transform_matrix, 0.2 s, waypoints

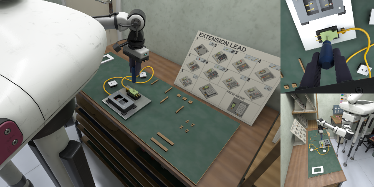R 631 -80 167, -2 2 -100, 41 91 1, 22. Base. Camera -12 -348 636, 71 26 -65, 37 -93 2
matrix: -0.910 0.414 -0.019 0.631 0.414 0.910 0.020 -0.080 0.025 0.010 -1.000 0.167; gripper: 0.022
base: 0.000 0.000 0.000

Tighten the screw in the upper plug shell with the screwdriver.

matrix: -0.567 0.824 -0.006 0.631 0.824 0.567 0.027 -0.081 0.025 0.011 -1.000 0.165; gripper: 0.013
